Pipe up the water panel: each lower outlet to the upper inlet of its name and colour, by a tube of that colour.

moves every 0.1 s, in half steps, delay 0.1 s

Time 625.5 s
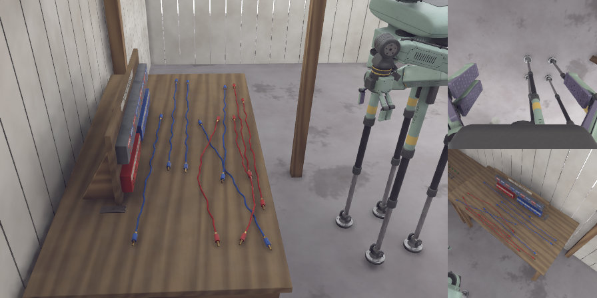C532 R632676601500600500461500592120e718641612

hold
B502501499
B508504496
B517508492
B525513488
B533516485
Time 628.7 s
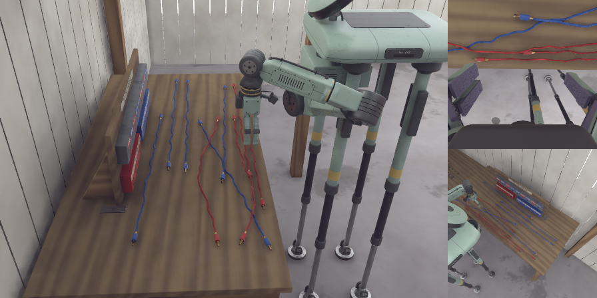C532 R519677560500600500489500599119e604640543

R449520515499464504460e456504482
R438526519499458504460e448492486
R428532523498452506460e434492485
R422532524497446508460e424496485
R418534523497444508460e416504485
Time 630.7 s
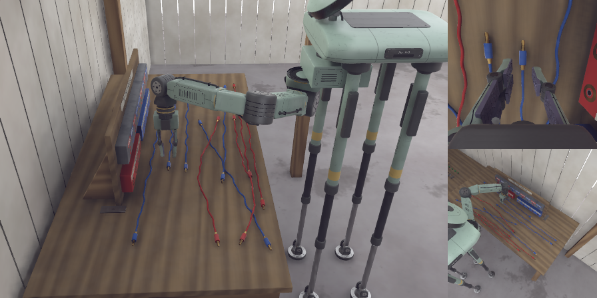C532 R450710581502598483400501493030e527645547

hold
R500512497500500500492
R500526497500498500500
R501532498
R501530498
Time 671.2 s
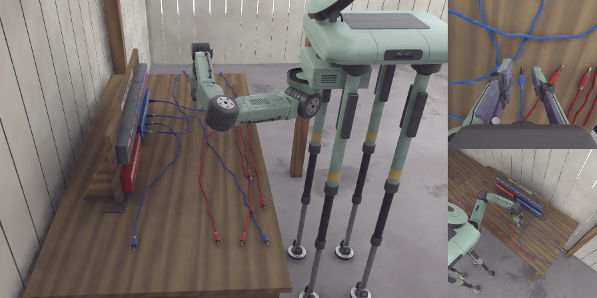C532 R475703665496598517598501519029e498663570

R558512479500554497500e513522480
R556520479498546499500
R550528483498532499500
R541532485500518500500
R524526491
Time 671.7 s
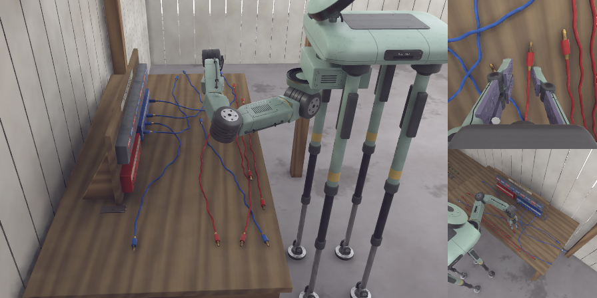C532 R490709659503599517598501478029e503672562

R511512496
hold
R500500500
hold
R500506500500500500492
R500518500
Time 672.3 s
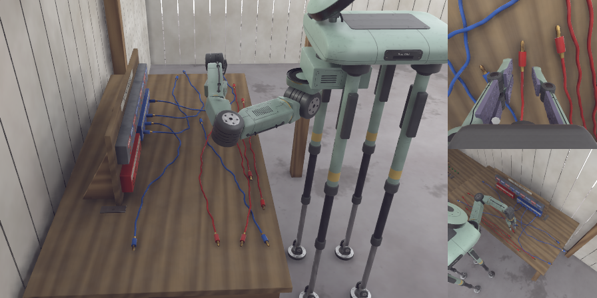C532 R492711658503598517597501477029e503673561

R500526500
R502528501
R502524501
R500518500
R500510500
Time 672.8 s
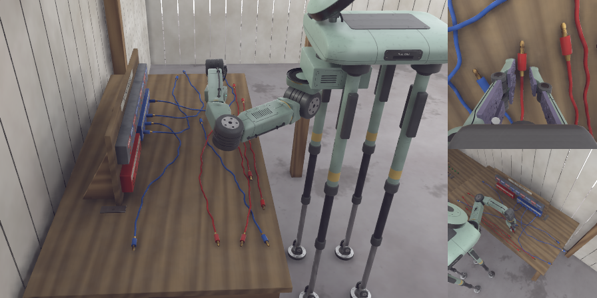C532 R492717659503598517597500477021e504676561

R500506500
hold
R500500500500502497478
hold
R500502500500500500500
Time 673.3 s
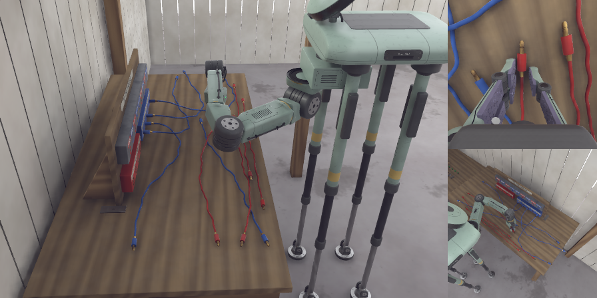C532 R492718659505598517597499477014e504677561

Re501492496
hold
hold
hold
hold
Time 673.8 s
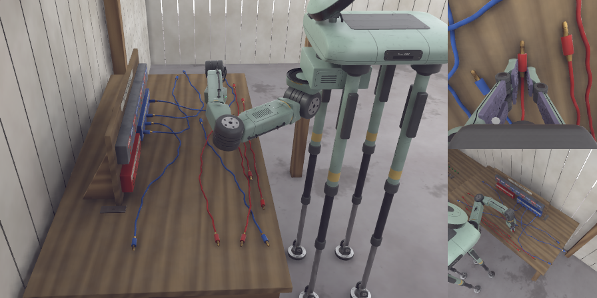C532 R492718659504598517597500477012e504676561

hold
hold
R498482496500498500500
R493462490500492500500
R483458472500480500500
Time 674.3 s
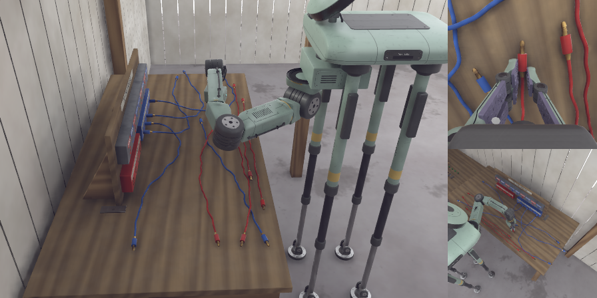C532 R491715657504598517598500479012e504675560

R471464456500466500500
R459474437500452500500
R452484427500444500500e552482454
R450488423500442500500
R448488419500440500500
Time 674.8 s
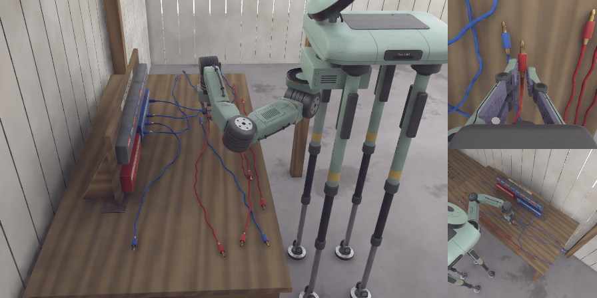C532 R482708643497598518599500517012e513672552

R448490419499438502500
R450490420497440500500
R450488420498440499500e541478475
R449488422500440500500
R449488422499440502500
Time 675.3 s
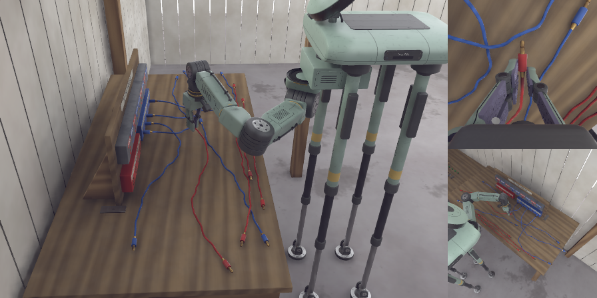C532 R468705621489598513574499567012e526668543

R447488421499438502500
R447488421499438502500e518480493
R449490422499440502500e512478497
R447490423499442502500e508480499
R447494428500444500500e500482503
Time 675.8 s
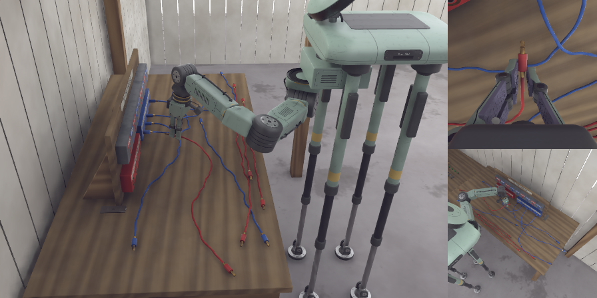C532 R453702598483598504520500598012e532663540

R445504439500454500500
R443516453499464502500
R450524473499480502500
R461526489
R478518499499500502500
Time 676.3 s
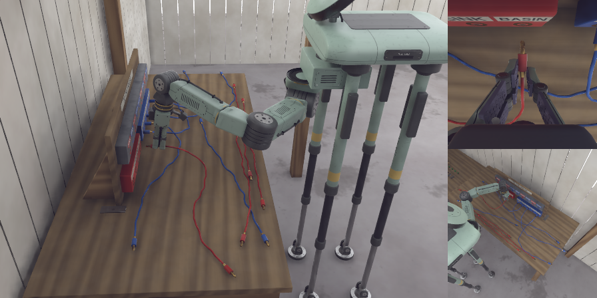C532 R440705587483599499493499600012e528663542

hold
hold
R502498501500500500500
R500500500
R494500501
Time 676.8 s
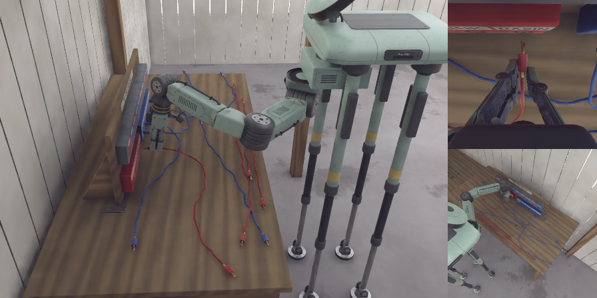C532 R439707587482598499493500600012e526664543

R489500502
R484500501
R481500498
R480500497499498502500e488492509
R481500498
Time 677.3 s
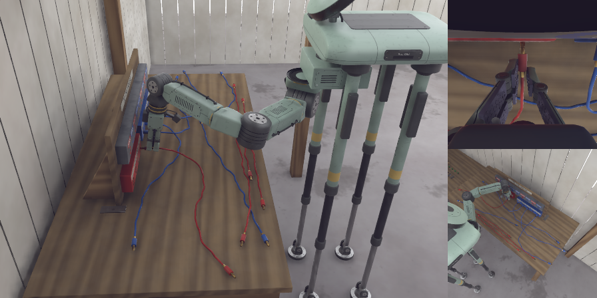C532 R435707587483598499492500600012e524664545

R480498500499498504500
R476498499500498507500
R477498498
R475498496500500507500
R474498498
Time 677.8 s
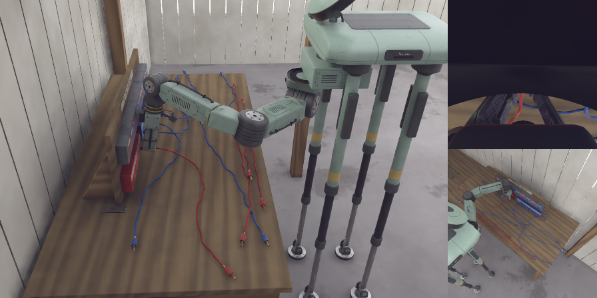C532 R432707587483599498491500600012e521663547

R472498497
hold
hold
R481498498
R488498499500498507500
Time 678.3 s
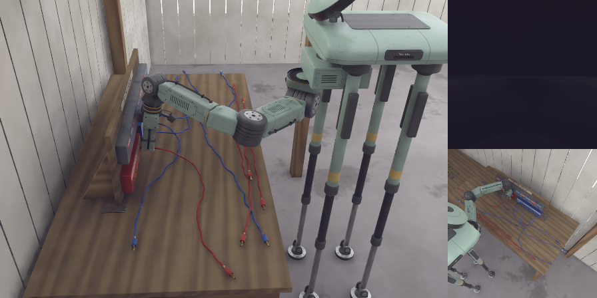C532 R431707587483599498491500600012e520663547

R496500499500500503500
R501500498500500500500
R504500501501500498500
R507500500
hold
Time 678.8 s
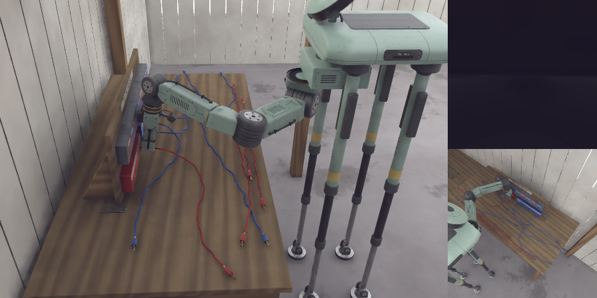C532 R431707587483598499491500600012e521664547

hold
R506500502500500497510
R507500500500500497508
hold
R500500500
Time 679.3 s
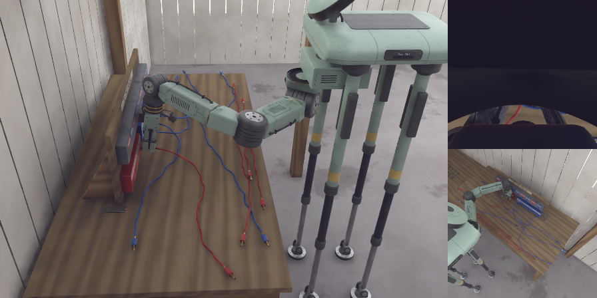C532 R432707587483599498491500600020e521664546

R506492502500500500509
R520478503
R536468515500510500500e520482490
R550466537500524500500e523480490
R554478558500538500500e516492492
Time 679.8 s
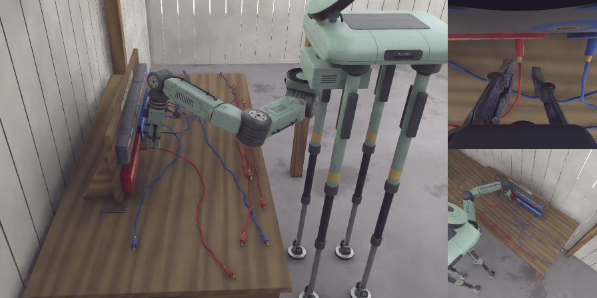C532 R438702589483599499497500600029e524662545

R555492576501550498500e506504495
R554504585501558498500e494512501
R553508592501564498500e486518505
R550510590500562500500e480518510
R552510594501564498500e475516514
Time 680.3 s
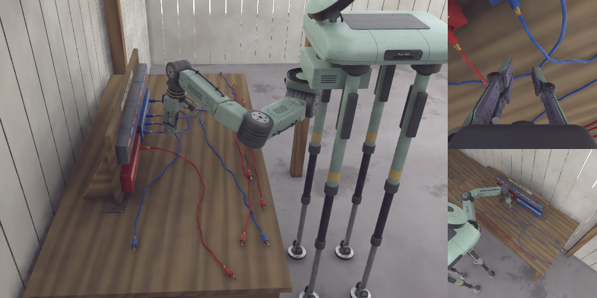C532 R454702613485599508550501587029e524663545

R552508591501562498500e472512517
R552508591501562498500e466512522
R552510591500562500500e460516527
R550510590500560500500e457516531
R548514583501554498500e458512536
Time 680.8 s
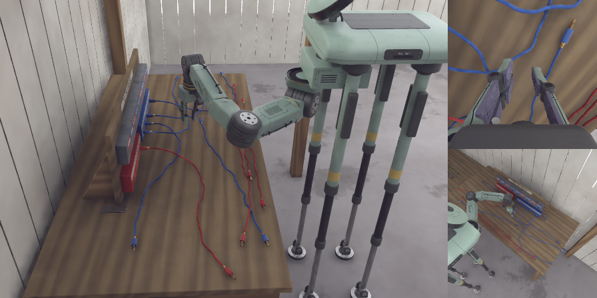C532 R466704635491599514587501550029e516666550

R542520574501544498500e462512534
R535526561503530500500e471518526
R525532544503516500500e479516522
R515528526
hold
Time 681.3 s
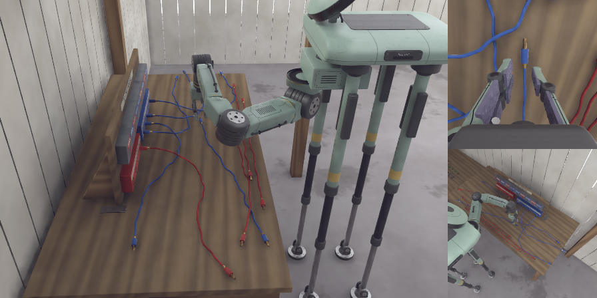C532 R476711652496598517598500522029e507670558

R502502501500500500500
hold
hold
R500510500500500500492e500498500
R500522500e501502498
R500528500
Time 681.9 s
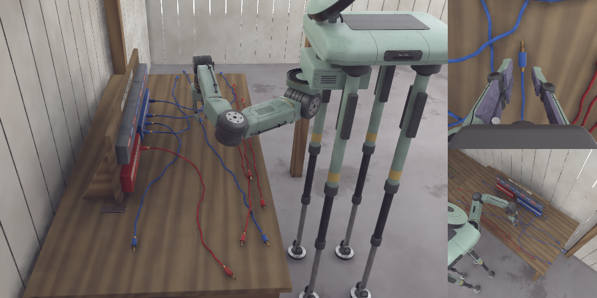C532 R476712652496599517598500522027e507670558

R501528498
R500522500
R500516500
hold
hold
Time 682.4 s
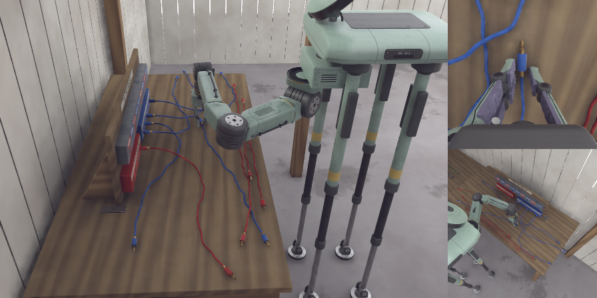C532 R476718652496598517598500522021e507673558

R500502500500500500478
hold
hold
hold
hold
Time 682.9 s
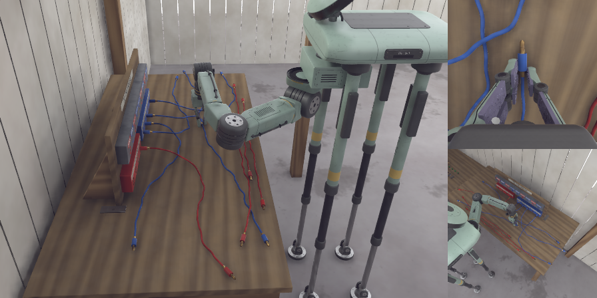C532 R476718652496598517598500522013e507673557

hold
hold
hold
hold
hold
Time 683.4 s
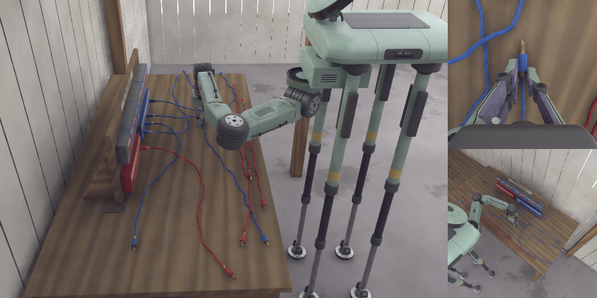C532 R476718652496598517598500522012e507673557

R497480500500498500500
R493462502500492500500
R482458507500480500500
R470462510500466500500
R459472515500454500500e484466521
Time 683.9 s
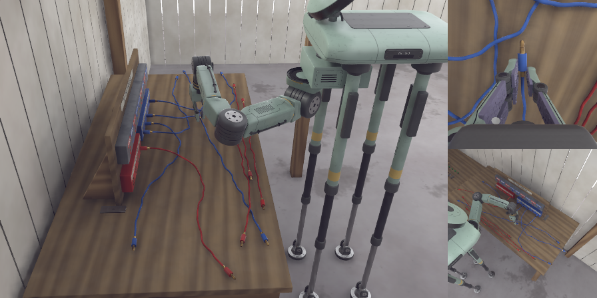C532 R473711653494598516595500532012e506670559

R452480517500444500500e481462528
R450484517500440500500e480468530
R448486519500440500500e479468534
R448484519500440503500
R448484519500440503500
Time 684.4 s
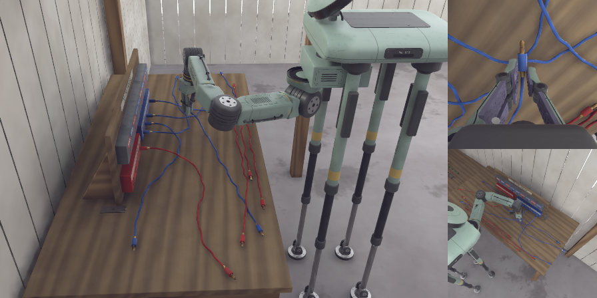C532 R460706658488599511566500575012e501661566

R447484518500438500500
R447486518500438500500e479474544
R447486521500440500500e481474546
R447490518499444502500e481476548
R445502514499452502500
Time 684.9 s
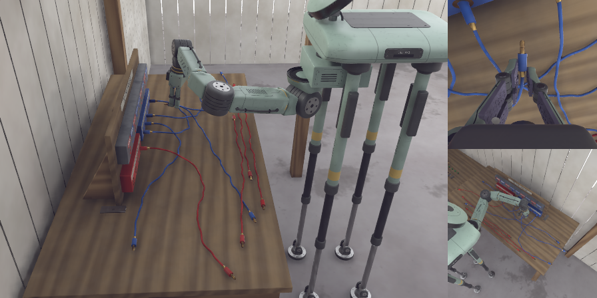C532 R445702663484599502512500599012e494653581

R440514510500462503500
R449522505502478501500
R461524499
R478516499
hold
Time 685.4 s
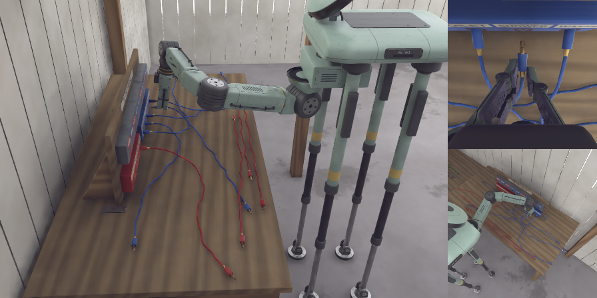C532 R433706664483599499493500600012e490655588

hold
hold
hold
R494502501
R490502500
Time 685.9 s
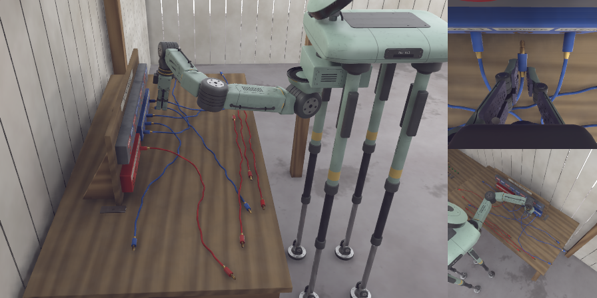C532 R433707664483599499493500600012e490655588

R486502499
R481500498
R481500498499498502500e498494509
R480500497500496503500
R478498496499496504500
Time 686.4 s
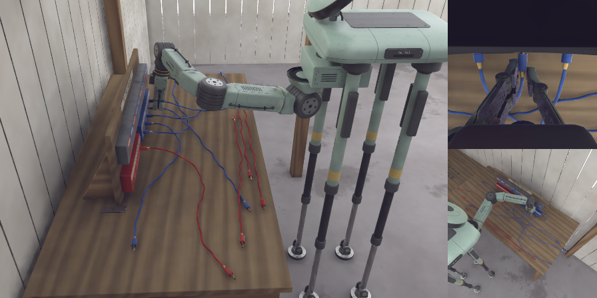C532 R429707664483599499492500600012e489655590

R475498494501498506500
R476498492500498507500
R473498492
R470498493
R473500492
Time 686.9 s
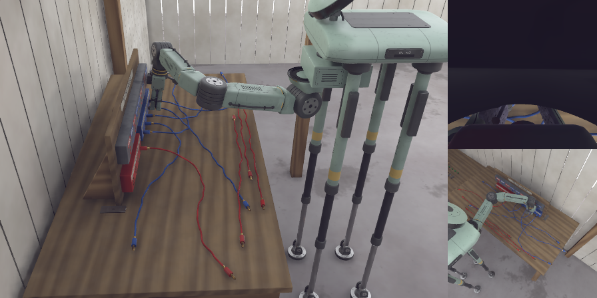C532 R426707664483598498492500600012e489656592

hold
hold
R486500495499498504500
R494500498500500503500
R502500501500500500500
R506500502501500498500
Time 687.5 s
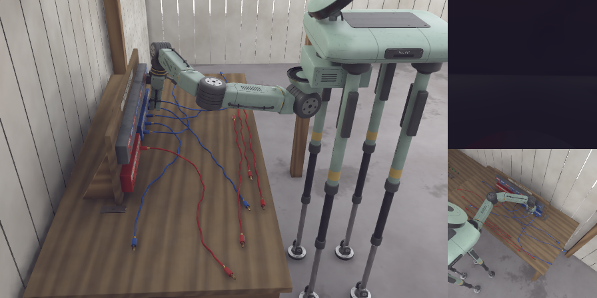C532 R426707664483599499492500600012e488656591

R506500502
hold
hold
R506500502500500497510
R506500502500500497508
hold
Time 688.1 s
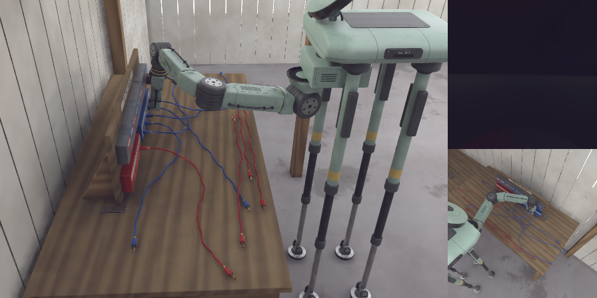C532 R426707664484599499492500600017e488656591

hold
R507492500500500500509
R522478501500502500500e507484490
R540468500500508500500e513478480
R560468500500520500500e517482468
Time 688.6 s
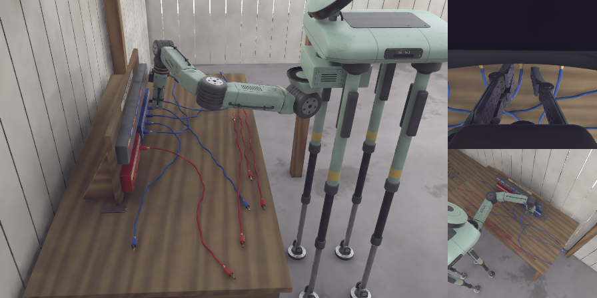C532 R431703664483599499494500600029e490654589

R577476497501534498500e521488456
R585490496501546498500e524498448
R594500495501556498500e525510444
R595506493501560498500e524516448
R596508494501562498500
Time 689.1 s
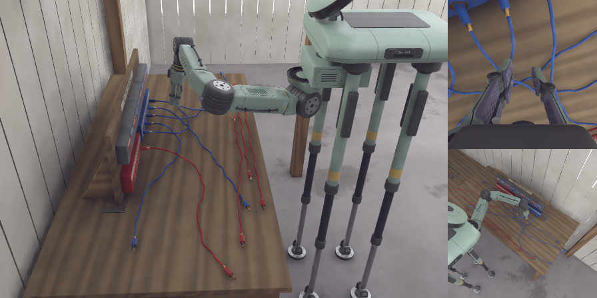C532 R451700664484599506531499595030e495653579

R596508494501562498500
R594508495502560497500
R594510495502560497500e518526466
R594508495501560498500e516522472
R594506495500560497500e512526474
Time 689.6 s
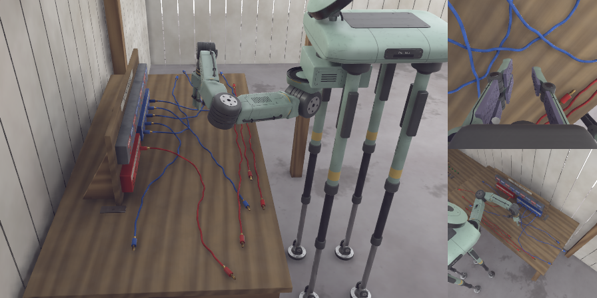C532 R479703662491598515580498560030e501660566

R594508495501560496500e508530483
R591510495501558496500e505530486
R585514496500552497500e502528491
R578522499500542497500e499528494
R566528499500530497500e498528496
